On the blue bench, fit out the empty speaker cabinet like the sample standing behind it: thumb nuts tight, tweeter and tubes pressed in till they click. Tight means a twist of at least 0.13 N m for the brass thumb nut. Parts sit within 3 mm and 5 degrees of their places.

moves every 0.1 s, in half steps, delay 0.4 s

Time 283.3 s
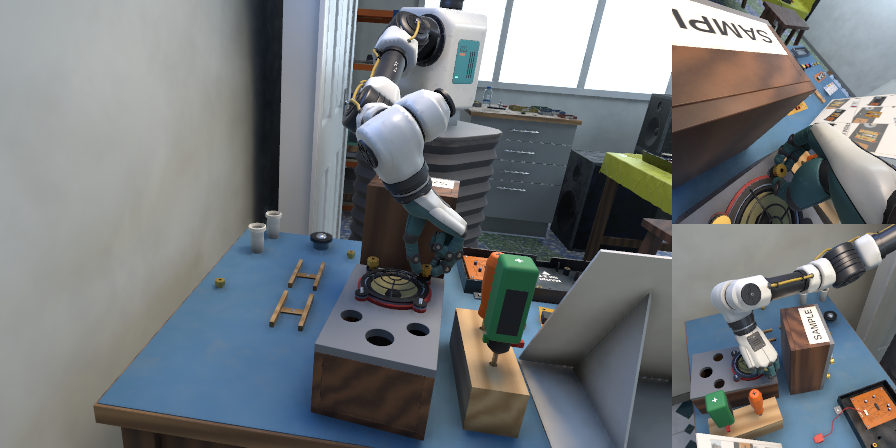C522 R541577410493600499598507520014t514533623i524564625m506561624r490543556l478542551e521530482

R499496504498576500500t503520492i498490496m499491496r500500497
R499494506500594500500t504523490i498486495m500493497r500500497l500501498
R501494506500598500500t504525488i498484494m500491496r500501497l500500498
R503496506500598500500t505527487i497483493m500490495l500500498
R505496505498596498500t506529486i496481493m500488495r500501497l500501498
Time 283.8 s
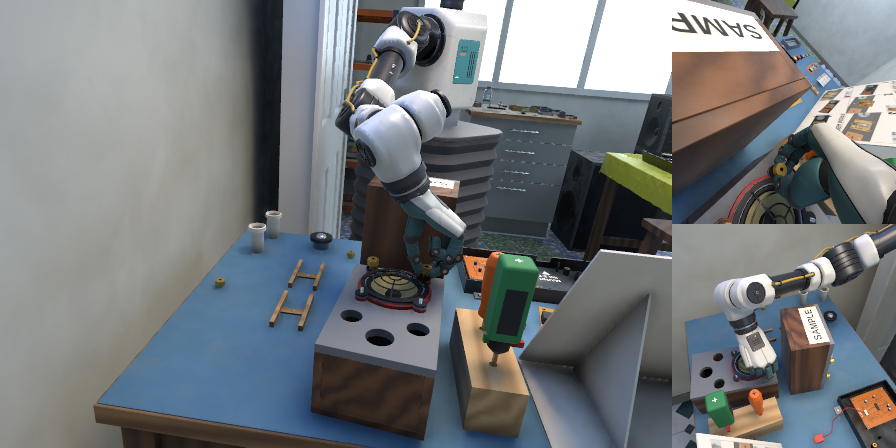C522 R540578410493600500600507503008t514536623i523561625m505557623r490541561l479540555e517532484

R505494503498594498500t507526488i496483494m500489496l500501498
R505494503498592500500t507524490i498484495m500492497
R505496503500568500500t506521492i499487496m500494498r499501499l500501499
R505496503500536500500t505516494i499489496m501496498
Rt505512496i498492497m501498499
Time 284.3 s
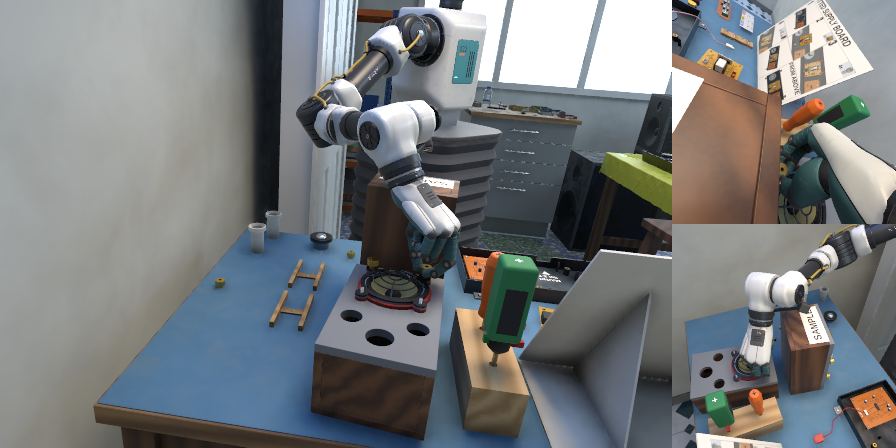C522 R540578411495600505572507431006t512537622i523561625m505556623r490542557l478541552e497535497

Rt505507498i498494498m501500500
Rt505504499i498496499m500501500
Rt503503499i499497499
R502496502500498500500t500502500i500499500m500499500
R502496502500486500500t499500500i501501500m500501500
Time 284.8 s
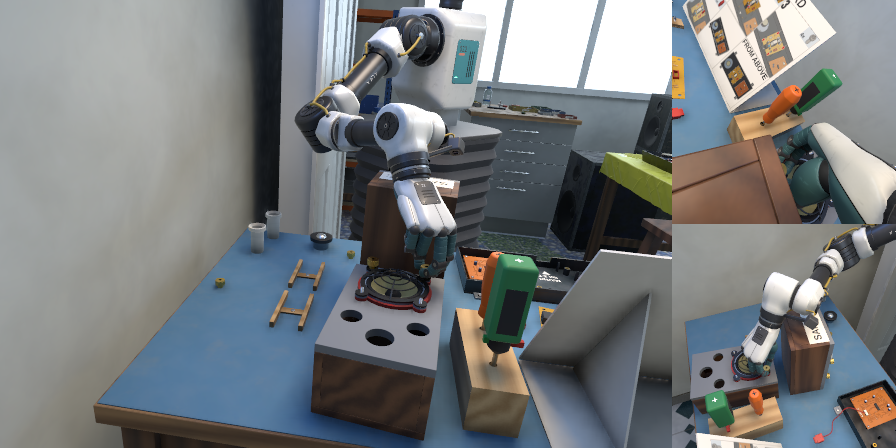C522 R540578411497600506542507409008t513536623i524561625m506557624r489543556l478542551e496539501

R502498502500456500500t499498500i501503500m500503500
R502498502500426500500
R502496502500410500500
R502496502500406500500i500500499
R500496500500406500500i500499500
R500496500500404500500
